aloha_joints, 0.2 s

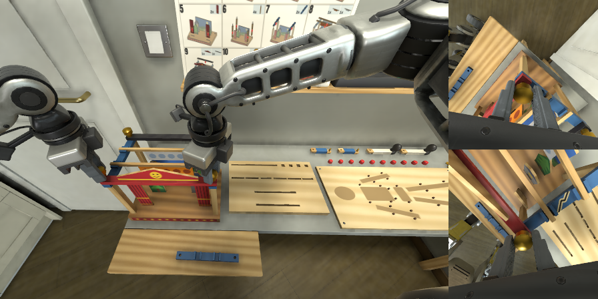R joints 103 16 -106 108 -82 75 -148, 360 -9 252, 0 0 -100, 84 -54 0, 26. L joints 67 60 -65 115 82 -99 162, 397 258 252, 0 0 -100, 94 34 0, 26. Torso joints 480. Base. Head -7 47. Camera 119 -10 593, 68 -8 -73, -12 -99 0
[1.177, 1.044, -1.138, 2.002, 1.434, -1.731, 2.819, 0.24, 1.799, 0.285, -1.850, 1.886, -1.423, 1.304, -2.588, 0.24, 0.480, 0.000, 0.000, 0.000, -0.121, 0.821]

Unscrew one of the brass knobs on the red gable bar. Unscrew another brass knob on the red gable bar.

[1.177, 1.044, -1.138, 2.002, 1.434, -1.731, 2.818, 0.18, 1.799, 0.285, -1.850, 1.886, -1.423, 1.304, -2.588, 0.37, 0.480, 0.000, 0.000, 0.000, -0.122, 0.821]
